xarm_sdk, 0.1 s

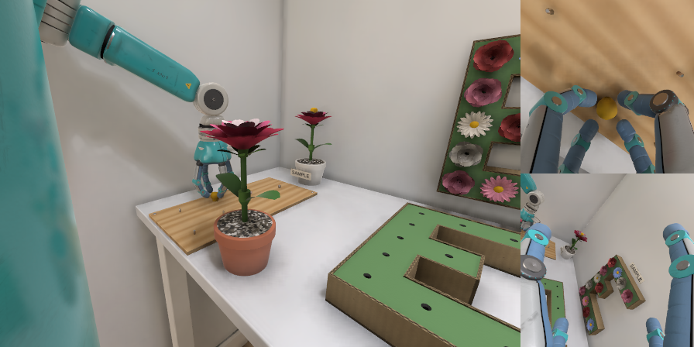R 447 -180 479, 38 92 -7, 92 -38 -7, 126, tips 0 -73 123, 72 0 123, 0 72 123, -72 0 123. L 373 551 35, -1 1 -100, 8 -100 -1, 31, tips 0 23 123, 23 0 123, 0 -22 123, -23 0 123. Base. Head 52 17. Camera 135 73 240, 59 75 -30, 78 -62 0
right.set_servo_cartesian([447.1, -180.2, 478.7, -136.8, -84.5, 24.5])
right.set_gripper_position(850)
right.move_thumb(0.0, -72.6, 123.2)
right.move_index(72.4, 0.0, 123.3)
right.move_middle(0.0, 72.4, 123.3)
right.move_ring(-72.4, 0.0, 123.3)
left.set_servo_cartesian([372.5, 551.5, 34.8, -179.6, 0.3, 4.7])
left.set_gripper_position(211)
left.move_thumb(0.0, 22.6, 122.7)
left.move_index(22.7, 0.0, 123.0)
left.move_middle(0.0, -22.1, 123.2)
left.move_ring(-22.5, 0.0, 123.2)
base.move(0.0, 0.0, 0.0)
head.move(51.5, 17.2)

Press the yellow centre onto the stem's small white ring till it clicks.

right.set_servo_cartesian([447.0, -180.2, 478.8, -137.0, -84.5, 24.6])
left.set_servo_cartesian([373.1, 551.8, 30.1, -179.5, 0.2, 4.7])
left.set_gripper_position(214)
left.move_thumb(0.0, 22.8, 122.7)
left.move_index(22.3, 0.0, 123.1)
left.move_middle(0.0, -22.4, 123.3)
left.move_ring(-22.9, 0.0, 123.3)
base.move(-0.2, 0.0, 0.0)
